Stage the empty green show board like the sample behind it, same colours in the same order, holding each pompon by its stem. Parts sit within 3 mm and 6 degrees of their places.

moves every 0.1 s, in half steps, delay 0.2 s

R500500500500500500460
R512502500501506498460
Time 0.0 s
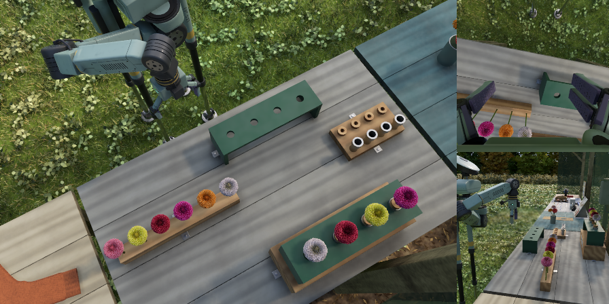C568 R448743382500600500578500563120e369718406

R529502498504516498460
R546504496507526495460
R558506496507532492460
R562506496507534492460e532492472
R565504495508536491460e537504464
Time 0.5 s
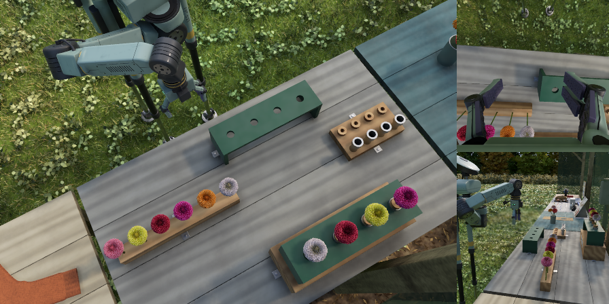C568 R455744381503600503586496551096e372715404

R565506495509536492461e534500469
R563506495509536492500
R563506495508536491500
R563506494508536491500e531506474
R565506495508536491500e534514469
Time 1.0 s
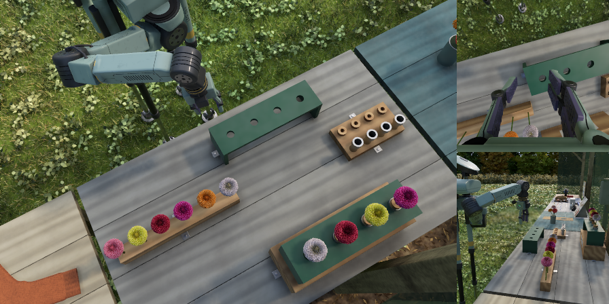C568 R474746379513599509598486516046e383712395

R563506495507534492500e535512471
R563504495507534492500e537518468
R565506495508536491500e534514473
R565508495509536492500e535514474
R562506496508536491500e535518474
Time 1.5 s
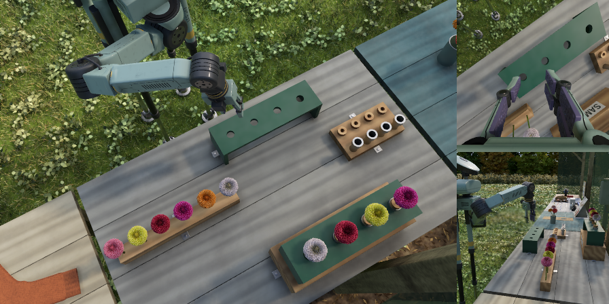C568 R492747378524597510596478481044e393716387

R565504495508536491500e534510480
R563504495508536491500e534504485
R561506494507536492500e535516479
R561506494507534492500e537514480
R563506494508534491500
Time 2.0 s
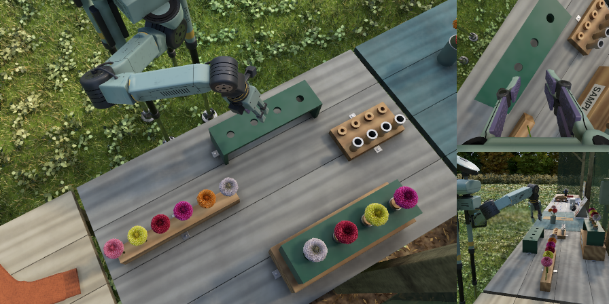C568 R507749376533594508584475452044e401718382

R563504495508536491500
R563504494508536491500e537498491
R563506495507536492500e541514484
R563506495509536492500
R563506495509536492500
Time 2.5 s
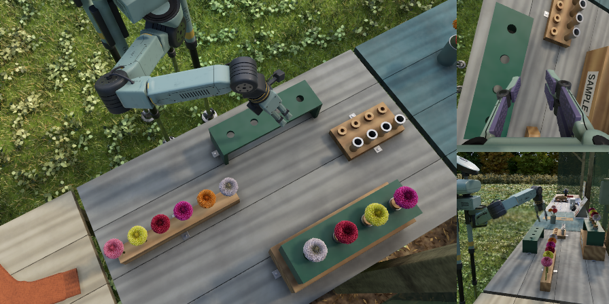C568 R525750374542591502561474425044e411718378

R560504495507534492500e542498494
R563504494507536492500e548514488
R564506493508536491500
R562506492508536491500
R560504495507536492500
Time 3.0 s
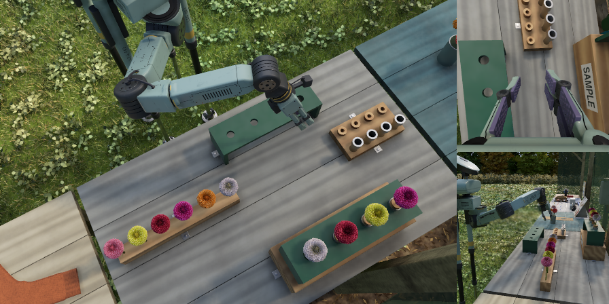C568 R544752372548588494528478406044e427720375

R560504495507536492500e554506498
R563506494508536491500e558518496
R562508492508536491500e556506502
R564506493508536491500
R560504495507534492500
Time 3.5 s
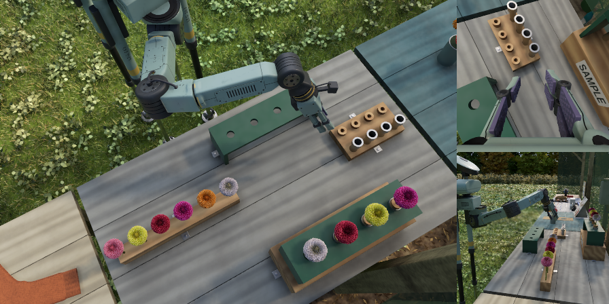C568 R559754371550585485497484401044e438720375

R560504495507534492500
R563504495508536491500e565500516
R563504495508536491500e568520514
R561506494507536492500e569520516
R556506495507532492500
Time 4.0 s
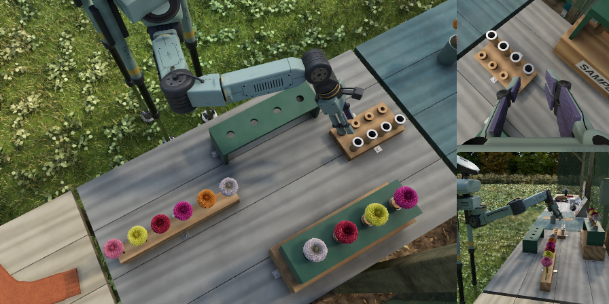C568 R578755369549583473460494408044e459721379

R544502495506526494500
R527502497503518495500
hold
R501500498
hold
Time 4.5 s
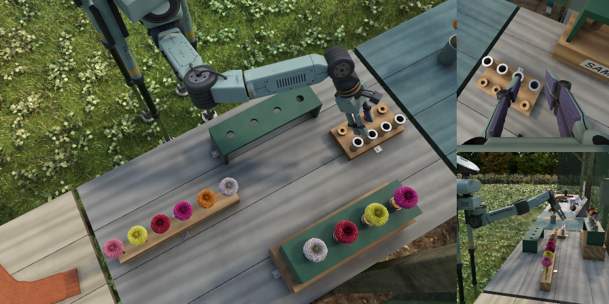C568 R588756368547582467442500418044e470722382

hold
R501516498
R502540497
R504560493
R504572493502498501500
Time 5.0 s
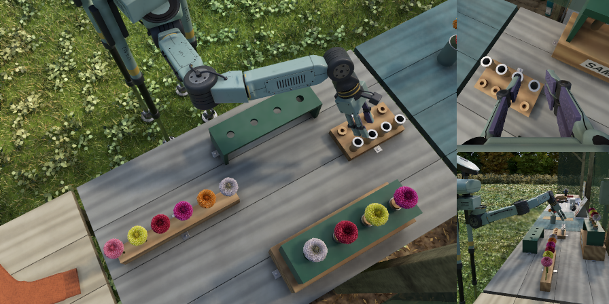C568 R588758367547582467443500418044e470723382

R502572492
R504564493500500500500
R503552495
R501540498
R500524500
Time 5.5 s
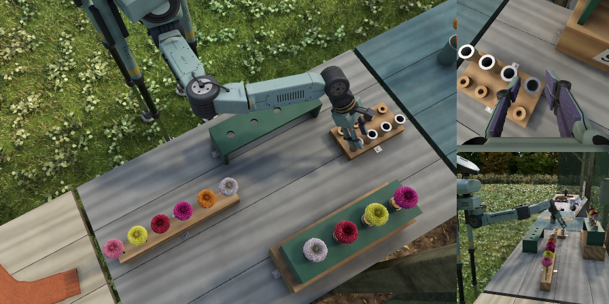C568 R589776365547582467443500418044e470731380

R500510500
hold
hold
R500498500500500500480
hold
hold
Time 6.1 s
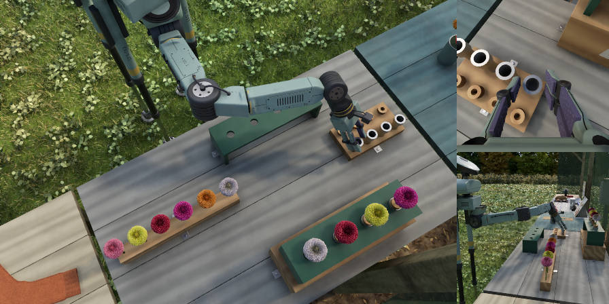C568 R589781365547582467443500418044e470733379

R500500500
hold
hold
R500494500
R500470500
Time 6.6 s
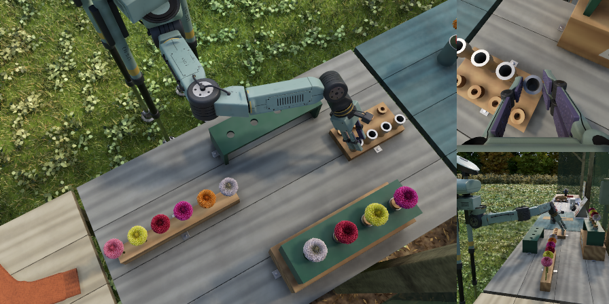C568 R589780365547582467443500418034e470733379

R500440500
R495420501
R483412502
R458420501
R434434504
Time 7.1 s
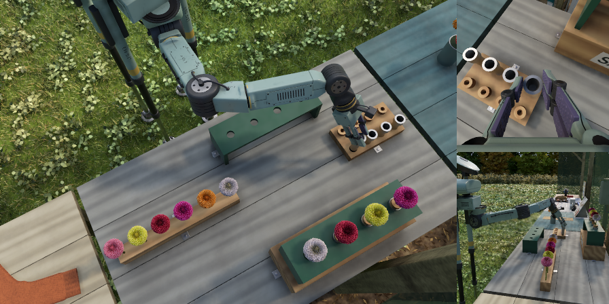C568 R589769365547582467443500418034e470728380

R413454503
R403472505
R399480504e405492480
R396480505e412518477
R395478507e411522482
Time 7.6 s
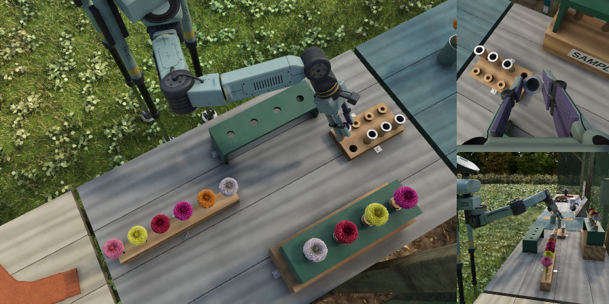C568 R570753366548581467443500418034e452719377

R398480506
R398484506
R398486506
R396490505
R393494506
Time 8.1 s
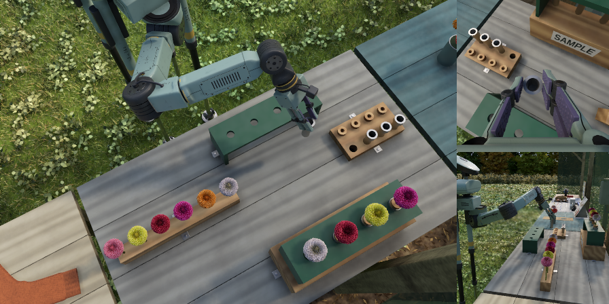C568 R540747369548582467443500418034e422722375

R393500506
R393504506
R393506506e398522534
R396506505e401524540
R395508507
